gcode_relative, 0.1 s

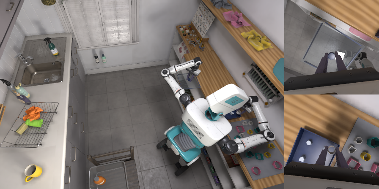R 537 -84 80, 14 -1 -99, -7 -100 0, 32. L 321 440 168, -1 0 -100, 25 -97 0, 29. Base. Camera -685 -136 1408, 33 45 -83, 84 -54 4

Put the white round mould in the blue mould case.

T1 G91 G1 X3.3 Y25.4 Z-1.2 A0.0 B0.0 C0.0 S28.4
T2 G91 G1 X0.0 Y0.0 Z0.0 A0.0 B0.0 C0.0 S18.9
